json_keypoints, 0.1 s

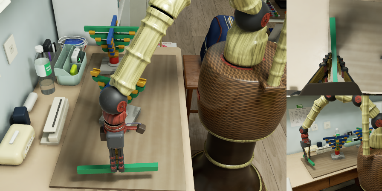R 554 426 100, 0 0 -100, 2 -100 0, 17. Camera 493 1158 955, -3 -79 -61, -100 4 0
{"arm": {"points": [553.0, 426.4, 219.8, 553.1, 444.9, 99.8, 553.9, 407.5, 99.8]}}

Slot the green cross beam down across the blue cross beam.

{"arm": {"points": [554.4, 410.3, 269.0, 553.7, 420.0, 149.0, 553.8, 400.0, 149.1]}}
